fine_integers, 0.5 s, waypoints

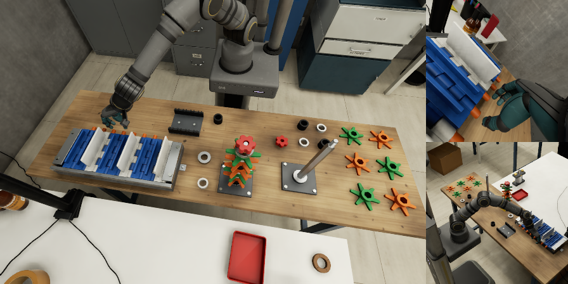R 451 -384 48, 0 0 -100, -1 -100 0, 37, tips 13 15 105, 21 66 106, 3 64 106. Base. Camera 818 16 652, -50 -8 -86, -15 99 0
45111,-38367,4831,31400,-80,13,3665,1303,1549,10478,2050,6577,10585,319,6371,10553,0,0,0

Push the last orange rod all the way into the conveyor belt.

39111,-38488,11209,31409,30,-9,8027,1295,-1041,10293,1780,8969,10407,315,9005,10564,-11,-3,-7
